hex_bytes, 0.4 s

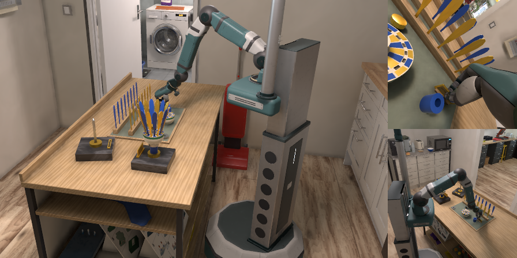R -155 836 1966, 4 97 24, -99 0 17, 0, tips 15 38 124, 16 53 126, 6 44 69. Base. Camera 882, 1 45 90, 100 -3 0

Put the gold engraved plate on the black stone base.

8148076CA8068267FFFFF8008008008008008008008017D1800800800
